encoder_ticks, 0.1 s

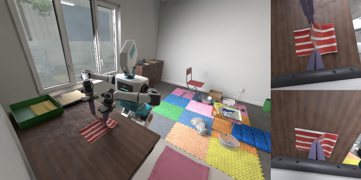R joints 109 35 -98 101 -72 76 -26, 464 -75 875, 6 24 -97, -100 0 -7, 3. L joints 110 35 -99 101 -71 75 -26, 463 78 876, 7 -24 -97, -100 0 -7, 3. Torso joints 211. Base. Camera 898 698 1478, -73 -55 -41, -61 79 3
3289,2444,934,3196,1234,2910,1755,3,3299,2449,923,3200,1239,2905,1750,3,211,0,0,2048

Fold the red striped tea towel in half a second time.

3291,2446,934,3200,1233,2910,1759,4,3301,2450,924,3204,1239,2904,1753,4,211,12,0,2048
